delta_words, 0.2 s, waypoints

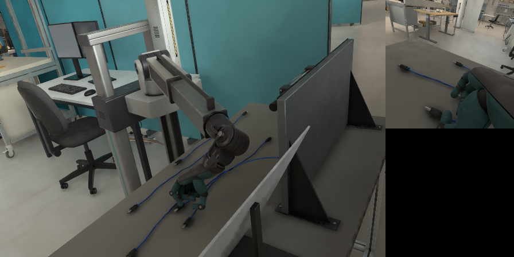R -100 557 688, -21 88 -42, -89 0 46, 10, tips 17 27 104, 17 69 105, 7 36 86, -8 31 78, -18 32 70. Base. Camera 592, -6 42 91, 99 15 0

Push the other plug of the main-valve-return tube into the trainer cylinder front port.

R right 3 away 1 tipaway 0 close 1t500499500i500501500m500500500r500500499l500500501 B515512500
